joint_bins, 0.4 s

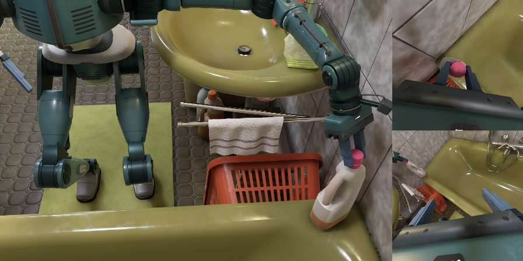R joints 60 35 -35 130 -110 88 32, 424 -59 939, 46 61 -65, 72 -68 -13, 110. L joints 85 85 -92 69 82 -56 -161, 459 697 767, 41 27 -87, 54 -84 -1, 35. Torso joints 210. Camera 1007 282 1444, -69 5 -72, 7 100 1

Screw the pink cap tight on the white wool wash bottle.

128 128 128 128 128 128 128 255 129 130 129 130 128 126 128 115 128
